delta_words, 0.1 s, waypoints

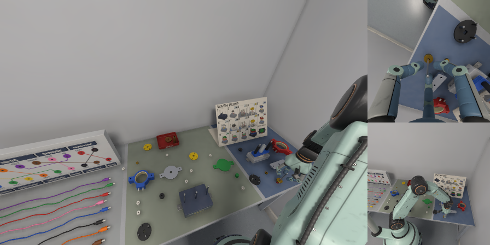R 524 613 313, 0 100 -1, -31 0 95, 23, tips 0 -20 147, 17 10 147, -17 9 147. Base. Camera 700, 0 64 77, 100 0 0

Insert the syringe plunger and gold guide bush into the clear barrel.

R right 1 down 2 away 1 cw 1 close 1t500500500i500501500m500500500 B500500500
